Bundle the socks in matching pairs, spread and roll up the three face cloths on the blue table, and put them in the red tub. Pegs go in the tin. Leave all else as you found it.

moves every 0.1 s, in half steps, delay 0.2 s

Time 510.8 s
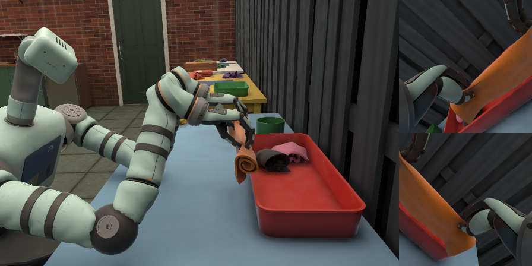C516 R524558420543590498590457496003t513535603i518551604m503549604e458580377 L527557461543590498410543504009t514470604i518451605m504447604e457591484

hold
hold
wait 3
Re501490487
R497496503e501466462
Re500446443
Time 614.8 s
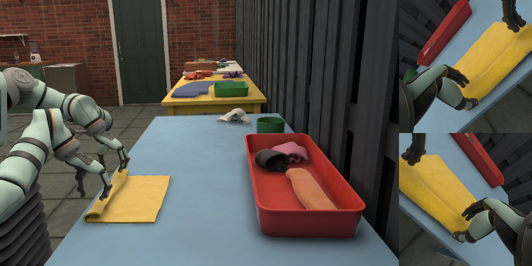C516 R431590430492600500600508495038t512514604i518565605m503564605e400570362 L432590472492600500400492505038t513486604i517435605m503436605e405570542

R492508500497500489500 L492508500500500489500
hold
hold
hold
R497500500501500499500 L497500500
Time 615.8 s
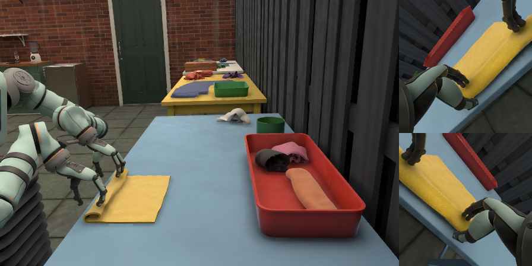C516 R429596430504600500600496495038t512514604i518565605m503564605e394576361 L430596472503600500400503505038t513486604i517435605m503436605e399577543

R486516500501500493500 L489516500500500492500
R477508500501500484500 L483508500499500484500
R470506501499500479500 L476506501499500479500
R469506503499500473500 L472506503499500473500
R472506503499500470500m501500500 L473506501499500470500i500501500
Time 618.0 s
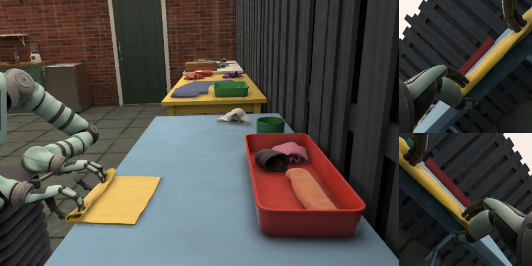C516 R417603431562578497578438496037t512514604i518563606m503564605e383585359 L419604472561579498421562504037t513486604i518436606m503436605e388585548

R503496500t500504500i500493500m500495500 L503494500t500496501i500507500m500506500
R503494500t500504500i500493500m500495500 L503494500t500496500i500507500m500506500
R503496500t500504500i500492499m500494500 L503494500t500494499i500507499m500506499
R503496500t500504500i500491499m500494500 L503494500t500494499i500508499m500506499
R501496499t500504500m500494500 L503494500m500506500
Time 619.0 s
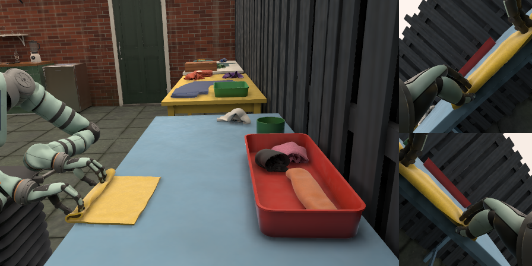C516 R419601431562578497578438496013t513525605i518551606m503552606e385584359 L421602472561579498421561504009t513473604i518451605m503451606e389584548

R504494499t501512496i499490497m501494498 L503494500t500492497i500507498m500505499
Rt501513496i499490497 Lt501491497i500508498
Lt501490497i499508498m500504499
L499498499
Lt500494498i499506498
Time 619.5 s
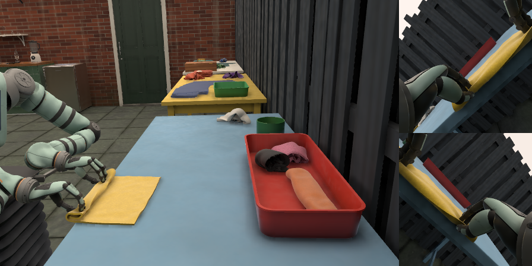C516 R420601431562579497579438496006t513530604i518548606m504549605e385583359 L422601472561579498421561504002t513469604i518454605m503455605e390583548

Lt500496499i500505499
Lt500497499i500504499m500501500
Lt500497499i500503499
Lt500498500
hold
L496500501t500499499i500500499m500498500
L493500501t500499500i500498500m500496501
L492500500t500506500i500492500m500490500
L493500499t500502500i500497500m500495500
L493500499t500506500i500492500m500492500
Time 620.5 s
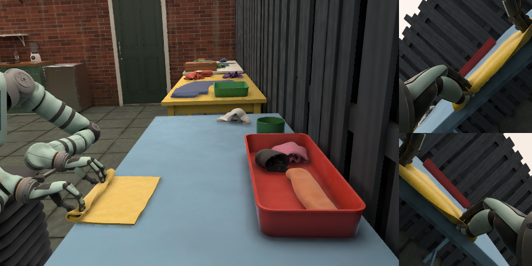C516 R420601431562579497578438496006t513530604i518548606m504549605e385583359 L422601473561579498421561504004t513470604i518453605m503454605e389583548

L492498500t500501500i500498500m500498500
L493496501t500506500i500493500m500493500
L493498501t500511500i500490500m500490500
L492498500m500490500
L492498500
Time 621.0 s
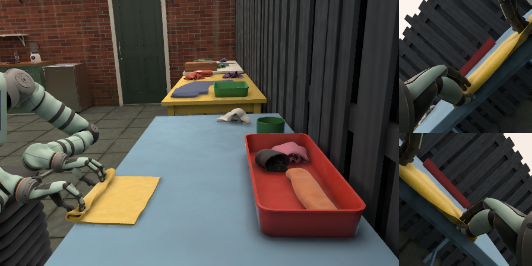C516 R420601431562579497578438496006t513530604i518548606m504549605e385583359 L420601473561579497421561504018t512476604i518445606m503445605e388584548

L494498500
hold
hold
hold
L501494499499500501500e510492501
L504492499
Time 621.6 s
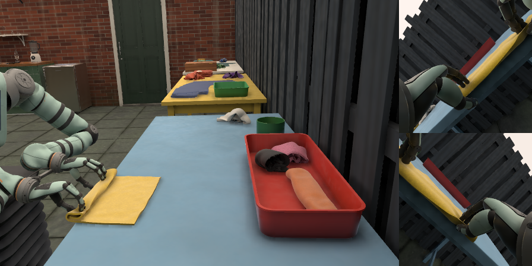C516 R420601431562579497578438496006t513530604i518548606m504549605e385583359 L419602473561579498421561504038t512486604i518436606m503435605e387585548

L507490499500502503500
L510488499500502506500
L511498500
L511510500
L504516499
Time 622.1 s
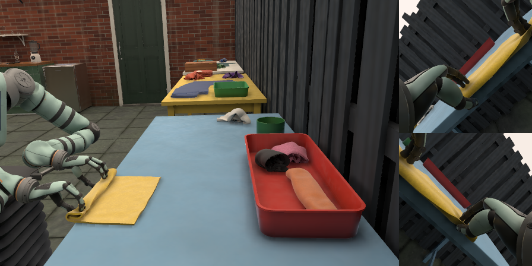C516 R420601431562579497578438496006t513530604i518548606m504549605e385583359 L420600472559581496419559504038t512486604i518436606m503435605e389583548

L496516499
L489508500500500497500
L486502500500500494500
L486500500
L489500500500500497500m500502500
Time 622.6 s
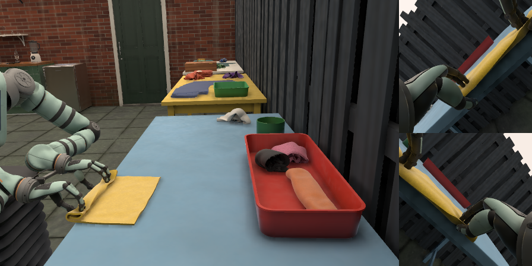C516 R420601431562579497578438496006t513530604i518548606m504549605e385583359 L421604472560580496420560504039t512486604i518434606m503434605e388584549

hold
Li500502499
Lm501503499
L497498500i500503499
hold
Lm500503500
hold
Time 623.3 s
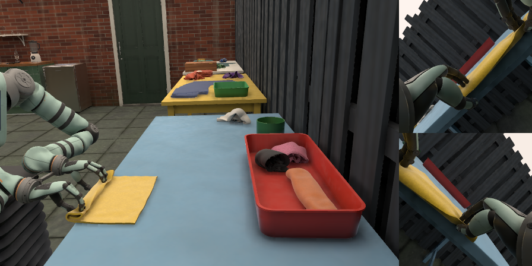C516 R420601431562579497578438496006t513530604i518548606m504549605e385583359 L419604472562579496422562504038t512486604i518435605m504435605e388584548

Li500502500
Lt500496500i500504501m500504500
L500498500t500495500m500505500
L503496500t500495500i500504500
L503496500t500496500i500506500m500506500
L503496500t500496500i500506500m500506500
L503496500t500496500i500506500m500506500
L503496500t500496500i500507499m500506499
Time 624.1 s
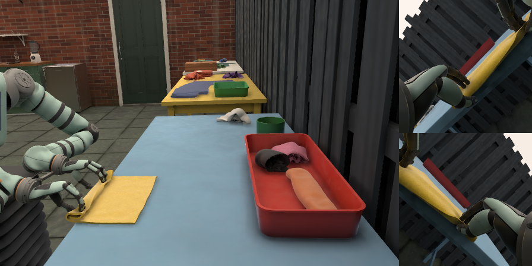C516 R420601431562579497578438496006t513530604i518548606m504549605e385583359 L420603472562579496422562504028t513480605i518440606m504440606e388584548

L503496500t500496500i500507499m500507499e510494499
L504496499t500496500i500507500
L504496499t500496500m500506500
L503496500t500495500i500506500m500506500
L503496500t500495500m500506500
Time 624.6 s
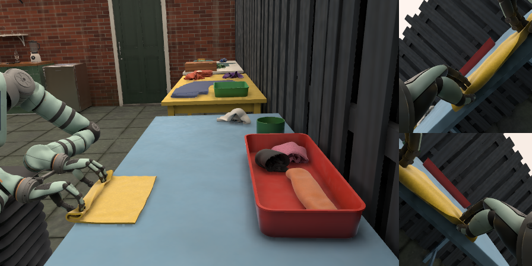C516 R420601431562579497578438496006t513530604i518548606m504549605e385583359 L421602472562579496422562504017t513475605i518446606m504445606e389583548

Lt500498499i499505499m500502499
L503498500t501493498i499507498m500504498
L504496499t501489497i499510497m500505498
L503496500t501489497
L503496500
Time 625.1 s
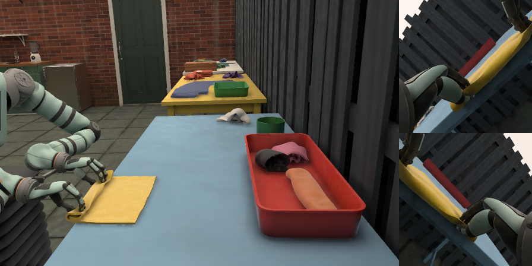C516 R420601431562579497578438496006t513530604i518548606m504549605e385583359 L422601472562579496421562504008t513471604i518451606m504450605e390583548

hold
Lt500493498i500507498
Lt500494498i500506498
Lt500495499i500505499
Lt500496499m500501500
Lt500497499i500504499
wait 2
R501496499500500506500 L500494500500500506500t500495499m500502500
R504490499501500510500 L503488500501500510500t500491497i499507497m500503499
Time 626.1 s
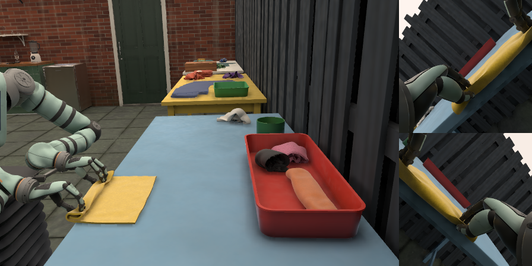C516 R420601431562579497578438496006t513530604i518548606m504549605e385583359 L422601472562579496421562504005t513471605i518453606m504452605e390582548

R507486499501500516500e507492499 L506486500501500516500t501487496i499509496m500504498
R508486497500500520500e508492500 L507484499500498520500
R510484499500500525500e506496503 L510484499501498527500
R511484500502500533500e504500504 L511484500503500531500
R513486499502500533500e504500507 L511484500503500531500e508496491
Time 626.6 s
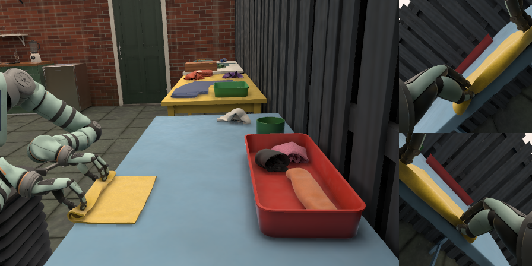C516 R422599430552585498585448496005t513530604i518547606m504548605e386582358 L424599472552585497415552504003t513469604i518454605m504454605e390582548

R513488499502500533500e504502510 L511488500502500533500i499508497e510498487
R511490500502500533500e507506516 L513490499502500533500e510502484
R511492500502500533500e509506517 L513492499502500533500e510504482
R511492500502500533500e510502518 L511492500502500533500e511500480
R511494500502500533500t500510497e514498517 L511494500502500533500
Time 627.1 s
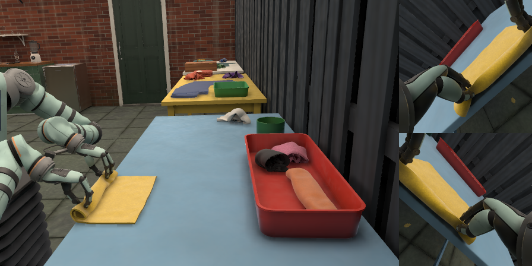C516 R424596430523597499597477495005t513530604i518547605m504548605e387583361 L426596472523597499403523504002t513469605i518455605m504455604e392583544

R511496500502500533500e521490513 L513496499502500533500
R514496500502500533500t500510497e533470501 L514496497502500533500e534470494
R516496499502500533500t500509497i500494498e541452493 L514496497502500533500e542452503
R514496500503500534500e541446487 L514496500502500533500
R514496500503500534500e537450491 L514496500500500534500
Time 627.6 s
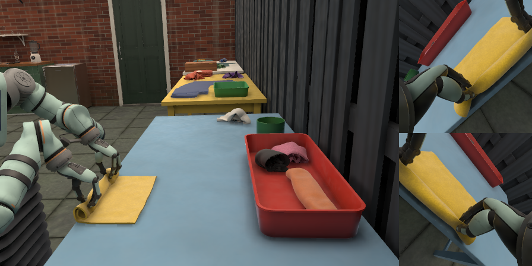C516 R427596430492600500600508495005t513529604i518546605m504547605e392581364 L430596472492600500400492504002t513470605i518455605m504455604e398580540

R516496499502500533500t500508497 L514496500500500534500
R514498497502500533500t500508498i499495498 L514496500502500533500
R514498500503500534500 L517498500502500533500
R517500500502500533500 L517500500502500533500
R518502499502500533500t500508498 L517502500502500533500
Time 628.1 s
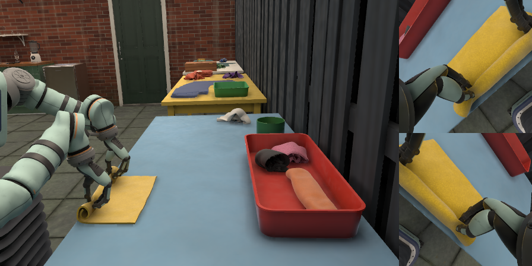C516 R431596430457590502590543496005t513529605i518545605m504547605e403567364 L433595472458591502410457504002t513470605i518455605m504455604e408569538

R517502500502500533500t500507498i500496499e516492521 L517504500502500533500e515488476
R516504499503500531500m500499500 L516504499500500531500
R516504499501500527500t500506498i500497499 L516504499500500528500
R513504499501500521500t500505499 L513504499500500523500
R508502500501500516500t500504499i500498499 L508502500501500516500e511484486
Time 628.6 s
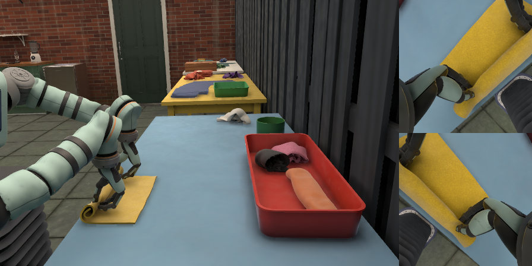C516 R435597430433574503574567497005t513528605i518546605m504547605e406564368 L437596472433575503425433503001t513469605i518455605m504456604e412565534

R503500500500500511500m499500500 L504500501501500510500
R500498500t500504499 L501498501
R500498500t500503499
hold
Ri499498500
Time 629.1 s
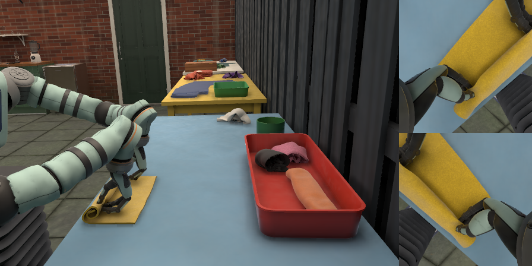C516 R438597430423564504564577497006t513528605i518546605m503547605e409562371 L440597472423564504436423503001t513469605i518455605m504456604e414561531

hold
R494496500500500492500t500503499i499500500m500501500 L497498500500500492500t500492497i499504498m500499500
R494494500500500483500t500501499i500502499m500502500 L497498500499500484500t500497499i499499500m500497501
R497494500500500480500t500499500i500505500m500504500 L497496500499500482500t500503500i500494500m500494501
R497498500499500482500t500499500 L499498499499500479500t500502500
R499500501497500480500t500497500i500506500m500504500e489522500 L500498500499500479500t500505500i500493500m500494501
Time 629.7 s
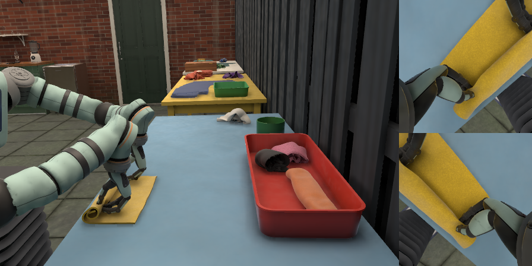C516 R438597429428569504569572497007t513528604i517547606m503548605e408563370 L440598472427569503431427503003t513469604i518454605m504454604e413562532

R500500500499500479500t500498500i500503500 L500498500500500480500t500503500i500497500m500497500
R500498500500500480500t500497500i500503500m501503500 L500498500500500480500t500504500i500497500m500497500
R500496500500500480500 L500496500499500482500i500498500m500498500
R500496500499500482500t500497500i500502500m500503500 L500494500499500482500t500503500i500497500m500497500
R500496500499500482500i500502500 L500496500500500480500t500503500m500497500
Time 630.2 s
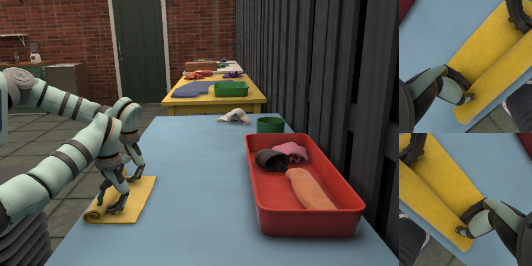C516 R438598430442582503581558496016t513525604i517554606m503553605e405567368 L441598471442582503418442504014t513474604i518447605m504447605e411566535

R500496500499500479500t500497500i500503500m500503500 L500498500500500480500t500503500i500497500m500497500
R500496500499500479500 L500496500500500480500
R499498499499500482500e483524503 L500496500500500480500
R497498500499500482500 L500498500499500479500t500501500
R497498500500500480500 L497500500497500480500
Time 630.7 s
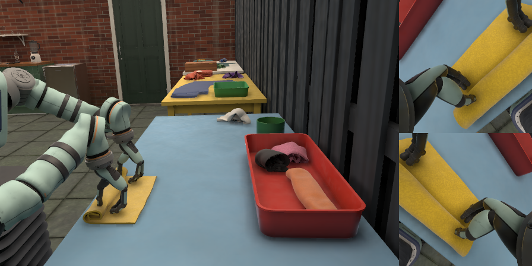C516 R440598429459591502591541496023t512522604i517557606m504557605e402571367 L442598471459591502409458504022t512478604i518443605m504443605e408569536

R497498500500500480500 L497498500499500482500
R497498500499500487500 L497498500500500489500
hold
hold
Rt501501500
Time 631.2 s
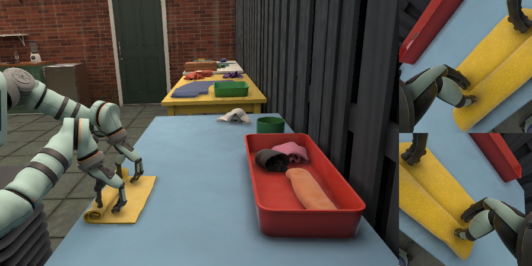C516 R440598429474597502597526496024t512521604i517558606m504558605e398575366 L443599471474597501404474505024t512479604i518442605m504443605e404573538

L497496500
R497492500 L497490500500500497500
R497484500499500496500t500499500i500502500m500502500 L497484500500500494500t500503500i500497500m500497500
R496478501500500492500t500492500i500508500m500508500 L496480501500500494500t500508500i500492500m500492500
R493476501501500490500 L492476500500500492500m500492500e500498500
R484474501499500487500 L480474500500500489500e499500504
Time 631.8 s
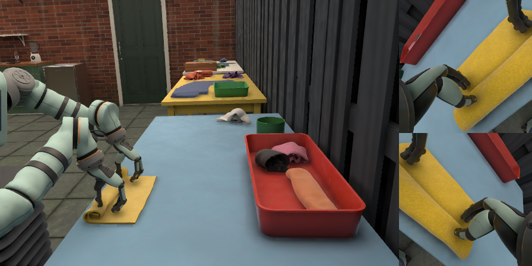C516 R440597429476597501597524495025t513521605i517558606m504558605e398575366 L443597471476597501403476505025t512479604i518442605m504442605e405573538

R472476503499500484500 L467474502499500484500e496500510
R463484503500500483500 L460482503499500482500e490506513
R462490502499500482500 L459490502500500480500
R465496502497500483500 L462496502501500482500
R470500501499500484500 L469500500501500484500
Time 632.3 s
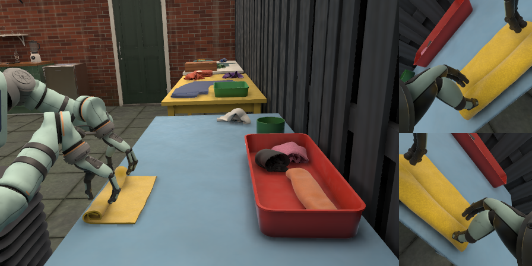C516 R435592430489599501599511495040t513513605i518565606m504566605e398574364 L437592472489599500401489505039t512486604i518435605m504434605e404573541

R479500501500500489500 L475502500499500487500
R484500501500500492500 L483500500499500490500
R490500501 L492500500
L494498500
hold
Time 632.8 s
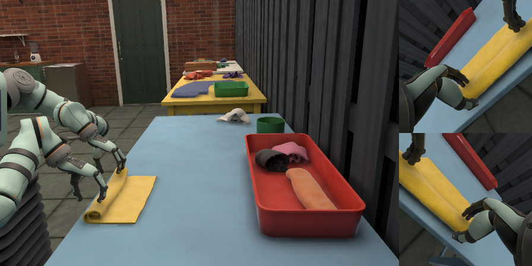C516 R429592430503600500600497495040t513513605i518565606m504566605e395577362 L430592472503600500400503505040t512487604i518435605m504434605e400576543

hold
R497500500 L500502500
R497504500 L500506500
R497510500499500499500 L499510499
R497514500 L499514499
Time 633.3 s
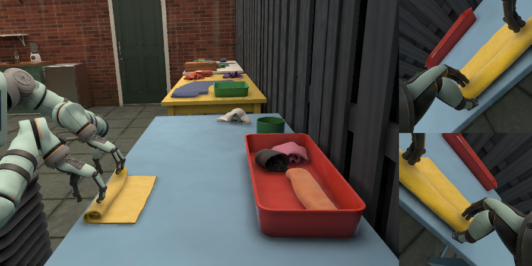C516 R429593430503600500600497495040t513513605i518565606m504566605e394577362 L430593472503600500400503504040t512487604i518435605m504434605e399577543

R500518500 L497518500500502500500
R497522500500500497500 L497522500501502499500
R489518500500500492500 L492518500500500494500
R480510500500500489500 L484512501499500487500
R472508500499500482500 L476510501500500480500
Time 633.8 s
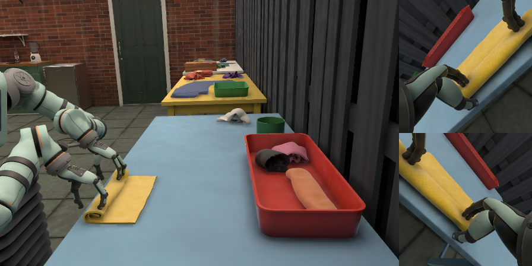C516 R429598430504600499600496495040t513513605i518565606m504566605e392579361 L430598472504600500400504505040t512487604i518434605m504434605e397579544

R467510502499500473500 L470508501500500475500
R467510502499500470500i500498499 L467508502497500472500
R470510501499500470500 L470508501499500470500i500502500m499502500
R476510501500500472500i500497499m500497500 L476508501499500470500i500503500
R482508501499500473500 L480508500499500470500e493500510
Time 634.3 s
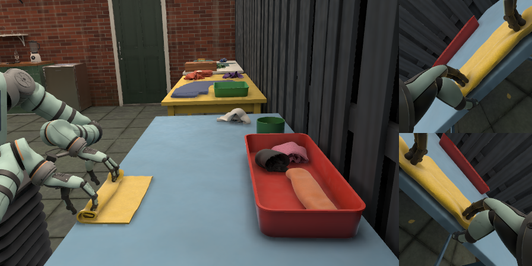C516 R423600430525597498597475495042t513513605i518567606m504567605e386584360 L425601472524597499403524505041t512487604i518433605m504433605e391583546

R482508501497500472500i500497500 L483510500499500470500m500502500e496498507
R482510501499500470500i500497500m499497500 L483508500500500472500i500503500m500502500e496500504
R483508500500500475500m499497500 L482506501499500476500i500504500m500503500
R486506500500498480500i500497500m500496500 L484506501497500480500
R489504500500498486500 L490506501499500484500
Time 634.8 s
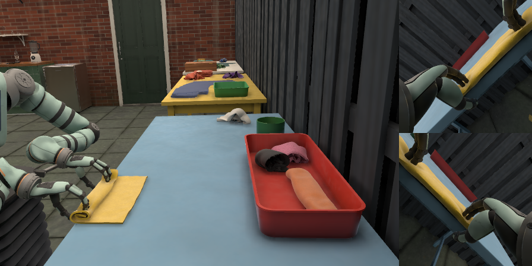C516 R419602431551586497586449496041t513513605i518567605m503567605e383585359 L421602472551586498414551505041t512487604i518433605m503433605e388584548

R492504500500500492500i500497501 L493504501500500489500i500504500
R496502501499500496500i500496500
Rm500496499 L497500500
hold
hold
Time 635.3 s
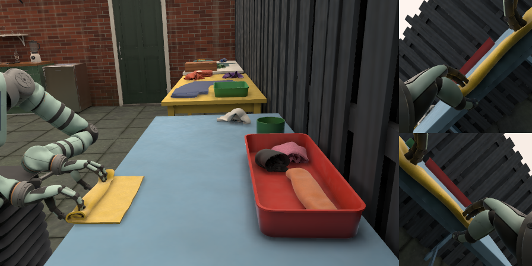C516 R417603431562579497578438497041t513513605i518566606m503566606e382585359 L419603473562578497422562504040t512487604i518434606m503434605e387585549

R501500499t500505500i500494500m500494500 L501498499t500495500i500506500m500506500
R501498499i500495500m500495500 L503498500m500505500
R503496500t500505500i500495500m500495500 L503498500i500506500m500505500
R504496499t500504500i500494500m500494500 L503496500t500496500i500507500m500506500
R504496499t500504500 L503496500t500496500i500507500
Rt500504500i500494500m500494500 L503498500t500496500i500508499m500506499
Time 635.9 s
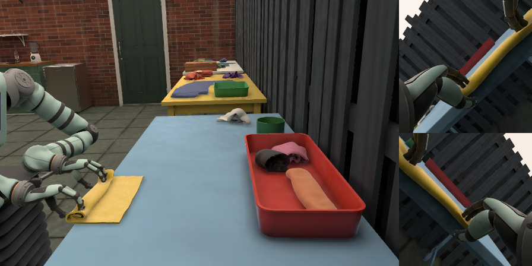C516 R417603431562578497578438497033t513517605i518562605m503563606e383585359 L419603473562578497422562504032t512483604i518437606m503438606e387585548

R503498500t500504500i500493500m500494500 L503498500t500496500i500509499m500506499
R504496499t500505500i500493499m500493499 L504496501t500496500m500506499
R504496499i500492499m500493499 L503496500t500496500i500502499m500505500
R503498500t500504500i500492499m500493499 L503498500t500496500m500505500
R503498500t500505500 L503496500t500496500m500505500
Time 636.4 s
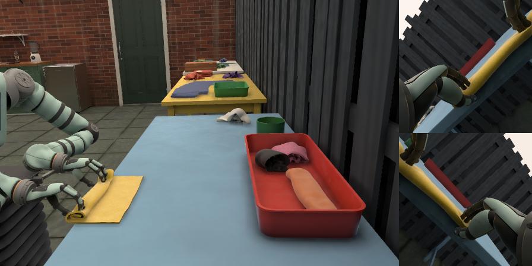C516 R418602431562578497578438497021t513523605i518556606m503556606e383584358 L421602473562579497422562504020t513477605i518444606m503444605e388584549

R504496499i500497499m500493499 L504496499t500495500m500506500
R504496499t499506499i500499499m500499499 L506496500t500495500i500499500m500506499
R504496499t500505499i500495499m500497499 L506496500t500498499i500501500m500502499
R504496499t500509497i499492498m500496498 L504496499t500493498i500504500m500503499
R504496499t501511496i499490497m500494498 L503496500t501489496i500507498m500505498
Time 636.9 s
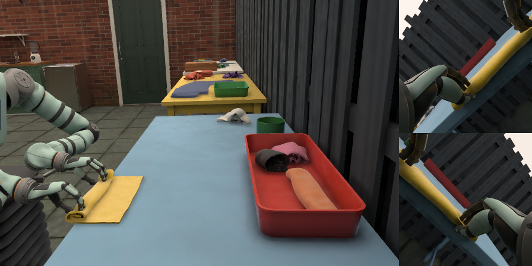C516 R419601431562579497579438497013t513527605i518552606m503552606e384584358 L422601472562579497421562504014t513473605i518444605m503449606e389584549

R503498500 L501496501t501488496i500507498
hold
Lm501505498
hold
hold
R501496499501502504500 L501494499501500504500
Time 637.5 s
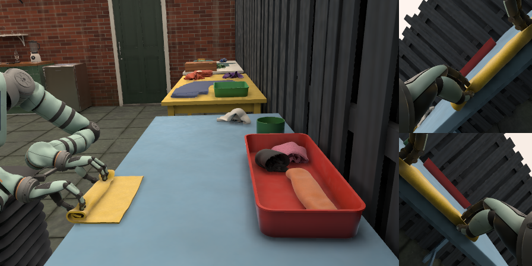C516 R420600431562579497579438497008t513530604i517549605m503551605e384584358 L422600472562579497421562504007t513468603i518448604m503450606e389583549

R503490497501502510500e506496500 L503488497500500508500e510494499
R504486499501502516500e508496500 L504484499500500514500
R507484499500502520500 L507482499500498520500
R510482499501500524500 L510482499500498525500
R513482499501500530500 L511482500501500530500
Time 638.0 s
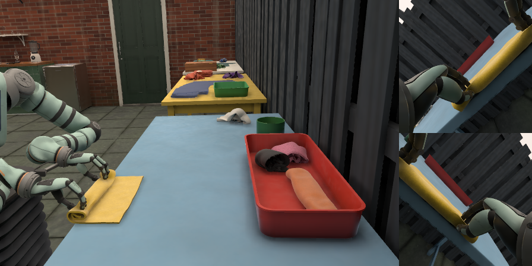C516 R421599430554584497584446496007t513530604i517549605m503550605e385583359 L423598472554584498416555504006t514468603i518448604m504450605e390583548

R513484499502500533500 L511484500503500531500e507500487
R511486500503500531500 L511486500503500531500e508502483
R513488499503500531500 L513488499500500531500e508506480
R513490499502500533500e507510524 L513490499500500531500e508508477
R513492499500500531500e509508528 L514492500503500531500e508506475
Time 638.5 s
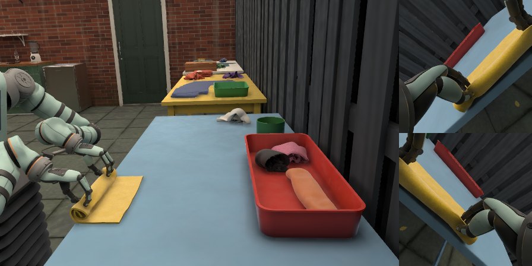C516 R424595430528596499596472495007t513530604i517548605m503549605e385585361 L426595472528596499404528504006t514468603i518449604m504451605e391584545

R514492500501500530500e511504525 L514492500503500531500e513502473
R514494500503500531500e524488515 L513494499502500533500e517494477
R514496500502500533500e538466498 L513496499502500533500e531476491
R514496500502500533500e547450487 L516496499500500531500e544456504
R514496500502500533500e547444484 L517496500500500531500e547446510
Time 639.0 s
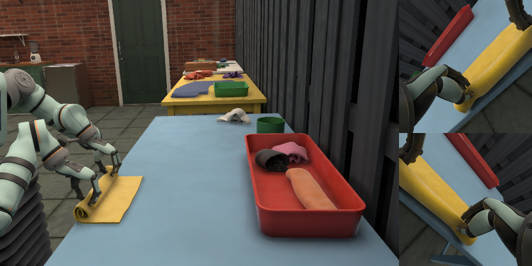C516 R428594430497600500600503495006t513529604i517548605m503549605e388586367 L429594472497600500400497505006t514468603i518449604m504451605e394585538

R516496499502500533500e540446486 L514496500502500533500e542444508
R516496499503500531500e532452490 L514496500502500533500e537446506
R516496499503500531500i500494498 L516496499502500533500e533452501
R516498499503500531500 L517496500500500531500
R516498499502500533500 L517498500500500531500
